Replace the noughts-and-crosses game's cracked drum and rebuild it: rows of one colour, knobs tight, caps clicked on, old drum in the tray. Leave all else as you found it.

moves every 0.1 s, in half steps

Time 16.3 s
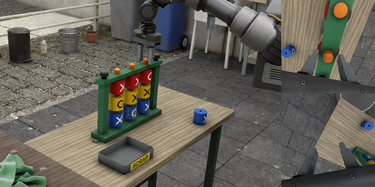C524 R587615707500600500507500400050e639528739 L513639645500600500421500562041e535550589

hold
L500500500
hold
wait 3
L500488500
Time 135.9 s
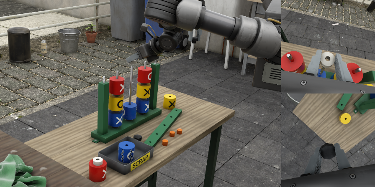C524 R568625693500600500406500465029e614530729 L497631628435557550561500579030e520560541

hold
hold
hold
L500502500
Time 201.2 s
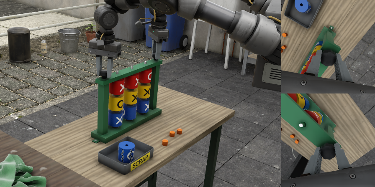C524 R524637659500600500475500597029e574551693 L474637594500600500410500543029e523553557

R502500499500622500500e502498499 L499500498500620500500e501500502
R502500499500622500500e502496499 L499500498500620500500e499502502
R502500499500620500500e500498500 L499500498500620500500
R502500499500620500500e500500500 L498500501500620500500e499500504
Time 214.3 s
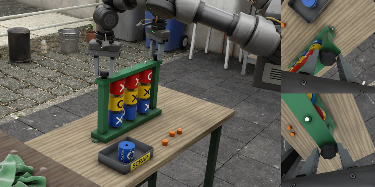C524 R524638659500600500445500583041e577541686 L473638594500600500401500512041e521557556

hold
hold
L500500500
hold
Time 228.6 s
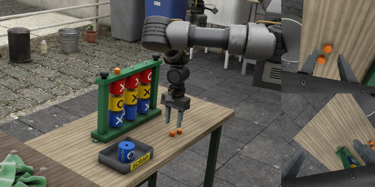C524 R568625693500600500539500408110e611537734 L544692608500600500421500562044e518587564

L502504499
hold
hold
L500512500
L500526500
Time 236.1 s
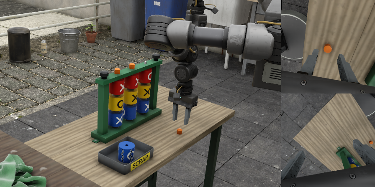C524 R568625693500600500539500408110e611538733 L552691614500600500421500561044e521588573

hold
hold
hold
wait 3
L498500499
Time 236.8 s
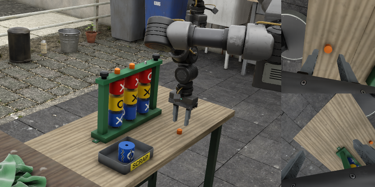C524 R568625693500600500539500408110e611538733 L552692614500600500421500562044e521589574

hold
hold
hold
L502512499
L502526499
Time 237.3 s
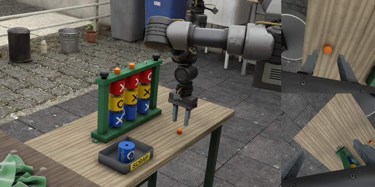C524 R568625693500600500539500408110e611538733 L552692614499600500421500561044e521589574

L502546499
L500554500
L500546500
L500528500502500499465
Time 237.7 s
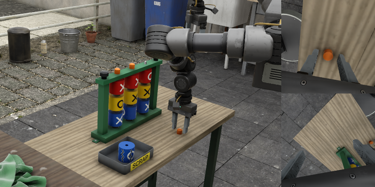C524 R568625693500600500539500408110e611538733 L552701614500600500421500561044e522597574

L500512500
L500506500
hold
hold
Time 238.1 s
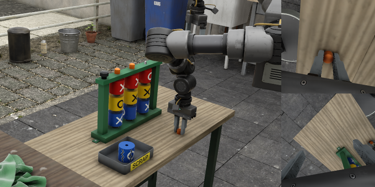C524 R568625693500600500539500408110e611538733 L552703614500600500421500562021e522599573

hold
hold
L500486500
L497464503
L486432510
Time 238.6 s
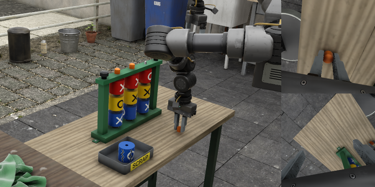C524 R568625693500600500539500408110e611538733 L552699614500600501421499561021e521597573

Re500500500 L475408520e494420502
L463390530e498404501
L458386533e502402499
L456386536e505408496
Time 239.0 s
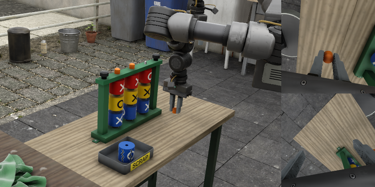C524 R568625693500600500539500408110e612538733 L545678619500600501421499562021e521580573

L454386536e510410497
L453388537e514416498
L451388538e516422499
L447390541e523422506
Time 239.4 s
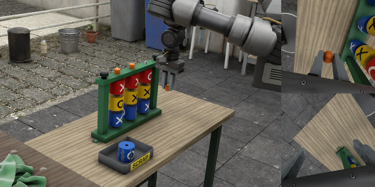C524 R568625693500600500539500408110e611538733 L535657627500600501421500562021e523564572

L447392545e524430512
L441400547e530438522
L434406553
L426426560
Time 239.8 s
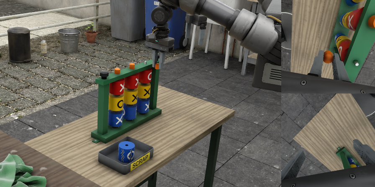C524 R568625693500600500539500408110e611538733 L523638636500600500421500562021e528551575

L425446562
L438476550
L458496533
L479508514
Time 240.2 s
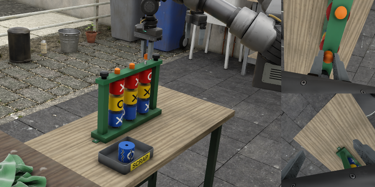C524 R568625694500600500539500408110e612538733 L513633644500600500421500562021e534550586

hold
hold
hold
hold
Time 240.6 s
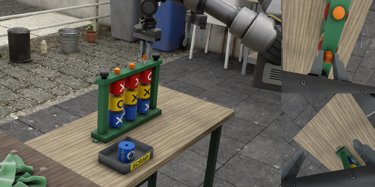C524 R568625693500600500539500408110e612538733 L512634644500600501421499562021e534550587

hold
L500502500
L502506499
L502510499
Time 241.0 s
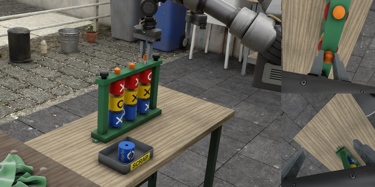C524 R568625693500600500539500408110e612538733 L513634644500600501421500562021e534551587

L502514499
L500518500
L500518500
L499516498
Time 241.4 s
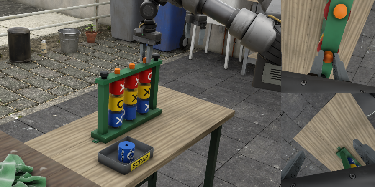C524 R568625693500600500539500408110e612538733 L513638645500600500421500562021e533553587

L499510498
hold
L500502500
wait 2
L500502500499500498515
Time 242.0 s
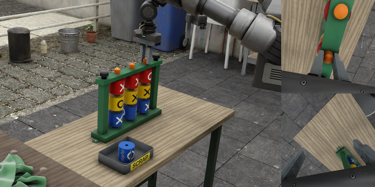C524 R568625693500600500539500408110e612538733 L512638644500600501421500562021e532554587

hold
hold
hold
hold
hold
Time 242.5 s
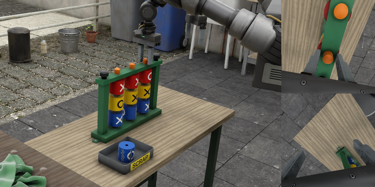C524 R568625693500600500539500408110e612538733 L512639644501600500421500562036e532554587

L500492500
L500482500
L500472500
L502468499
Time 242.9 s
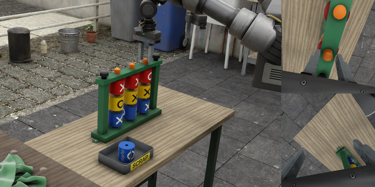C524 R568625693500600500539500408110e612538733 L512635644501600500421500561036e533552587

L502474499
hold
L500496500
hold
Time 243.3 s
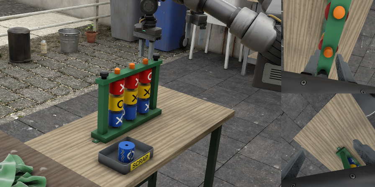C524 R568625693500600500539500408110e612538733 L513633645501600500421500562036e534550587

L500500500500500500464
L500498500
hold
hold
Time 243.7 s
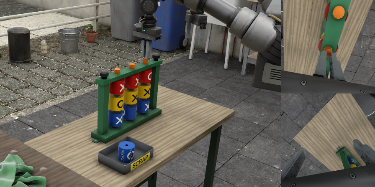C524 R568625693500600500539500408110e612538733 L513632645501600500421500561002e534550587

hold
hold
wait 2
L500506500
L500512500
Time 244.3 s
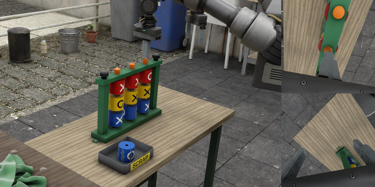C524 R568625693500600500539500408110e612538733 L513633645501600500421500562000e534550587

L500520500
L500524500
L502526499
L502534499498500501500
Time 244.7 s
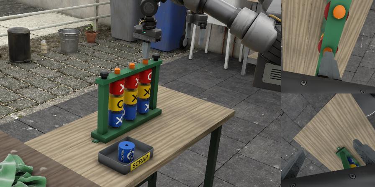C524 R568625693500600500539500408110e611538733 L513634645500600501421499561000e533552587

L500536500
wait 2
R494502502
hold
L500526500
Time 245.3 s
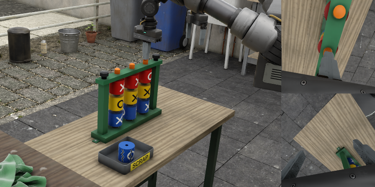C524 R569625693500600500539500408110e611538733 L513634645499600501421499561000e533552587

L500512500e502498499
L499494496
L496472493
L482458476e504466480
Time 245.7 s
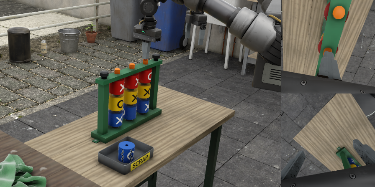C524 R568625694500600500539500408110e612538733 L512633644500600500421500561000e534550587

L465460452e495466462
L448484430e480482446
L437510421e471500438
L442526430
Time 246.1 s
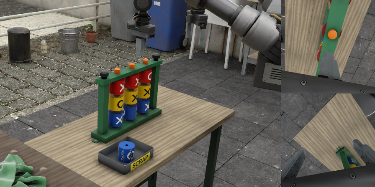C524 R568625693500600500539500408110e611538733 L504629633500600500421500561000e532546578

L462534455
L484530480
L496530495
L502526499
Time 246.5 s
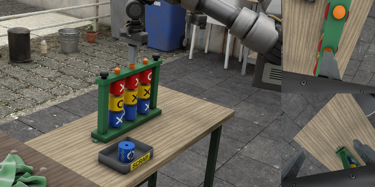C524 R568625693500600500539500408110e611538733 L499634627500600500421500561000e528549574

L500530500
L500534500
hold
hold
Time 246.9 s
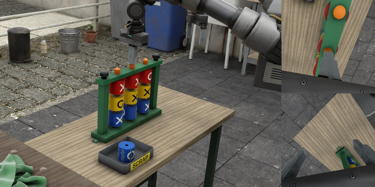C524 R569625693500600500539500408110e611538734 L499634627499600501421499561000e528549574

hold
hold
L500520500
L500504500
L497482497
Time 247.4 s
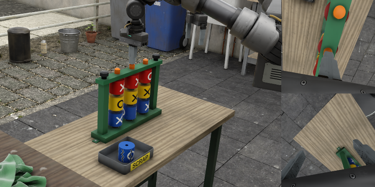C524 R568625693500600500539500408110e611538733 L499634627500600500421500561000e528549574

L490462488
L475458466
L458472442
L442498423
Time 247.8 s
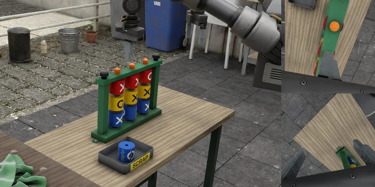C524 R568625693500600500539500408110e611538733 L493628619500600500421500561000e529546570

L435518421
L451532440
L473534466
L493530490e493512492
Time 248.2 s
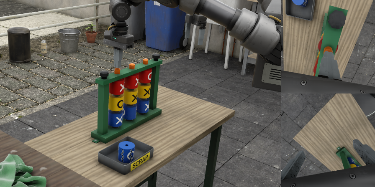C524 R568625693500600500539500408110e611538733 L485634609500600500421500561000e525549563

L499528498
L500526500
L500532500
L500534500
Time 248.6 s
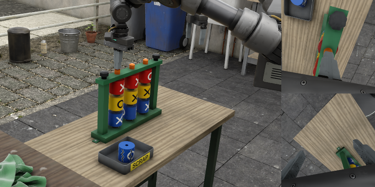C524 R569625693500600500539500408110e611538734 L485634609499600500421499561000e525549563

hold
hold
L500518500
L502500499
L506470492
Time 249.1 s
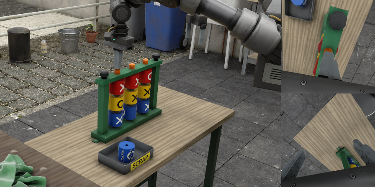C524 R568625693500600500539500408110e611538734 L485634609500600500421500561000e525549563

L513440481
L531418457
L550418435500500500540
L557430418500500500540e523440395
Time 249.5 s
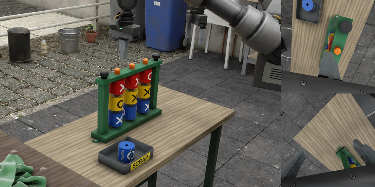C524 R568625693500600500539500408110e611538734 L491620600500600500421500561000e528540554

L556448415500500500540e525452395
L546466430499500498540
L536478452499500498540
L520490475499500498540
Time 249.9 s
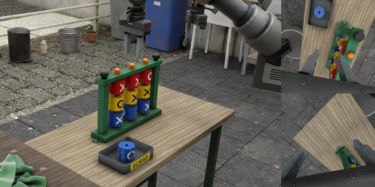C524 R568625693500600500539500408110e612538733 L500614588500600500421500561049e532533537

L508496491500500500540
L500500500500500500540
L498500501500500500539
L500500500
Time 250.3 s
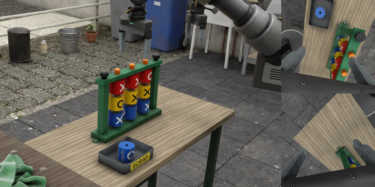C524 R568625693500600500539500408110e612538733 L500614588500600500421500561107e532533535

hold
hold
hold
hold
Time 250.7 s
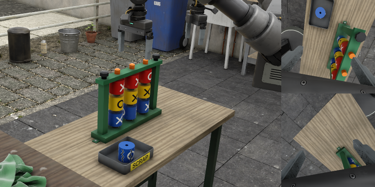C524 R568625693500600500539500408110e611538733 L500613588500600500421500561110e532533535

hold
hold
hold
hold
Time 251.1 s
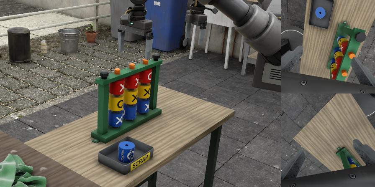C524 R568625693500600500539500408110e611538733 L500613588500600500421500561110e532533535

done
